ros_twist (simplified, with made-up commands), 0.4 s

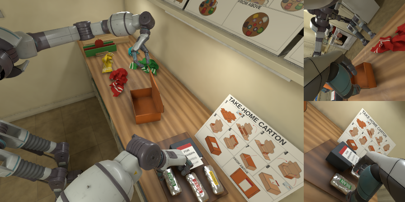R 749 -427 974, 2 -16 -99, 99 14 0, 72, tips 21 12 153, 30 104 154, 5 104 155. L 770 239 1087, 28 -40 -87, 89 44 9, 32, tips 21 -32 153, 30 -84 154, 6 -85 155. Base. Camera 594 -669 1659, 18 69 -70, 97 -23 2

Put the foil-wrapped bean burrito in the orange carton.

right_twist: {linear: {x: 0.001, y: -0.023, z: -0.136}, angular: {x: -0.02, y: 0.00, z: 0.00}}
right_gripper: {position: 0.072}
right_thumb: {thumb_x: 0.000, thumb_y: 0.000, thumb_z: 0.000}
right_index: {index_x: 0.000, index_y: 0.000, index_z: 0.000}
right_middle: {middle_x: 0.000, middle_y: 0.000, middle_z: 0.000}
left_twist: {linear: {x: 0.000, y: 0.000, z: 0.000}, angular: {x: 0.00, y: 0.00, z: 0.00}}
left_gripper: {position: 0.032}
left_thumb: {thumb_x: 0.000, thumb_y: 0.000, thumb_z: 0.000}
left_index: {index_x: 0.000, index_y: 0.000, index_z: 0.000}
left_middle: {middle_x: 0.000, middle_y: 0.000, middle_z: 0.000}
cmd_vel: {linear: {x: 0.000, y: 0.000}, angular: {z: 0.000}}
